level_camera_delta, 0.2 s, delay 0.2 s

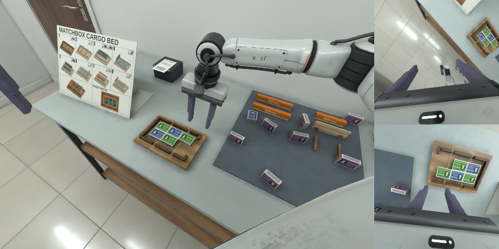R 43 444 415, -6 100 3, -89 -6 45, 56. L -380 223 223, 0 100 0, 93 0 38, 128. Base. Head -22 48. Camera 529, 0 74 67, 100 0 0

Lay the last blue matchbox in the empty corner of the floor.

R590501538499494497493 B500500500 E499500
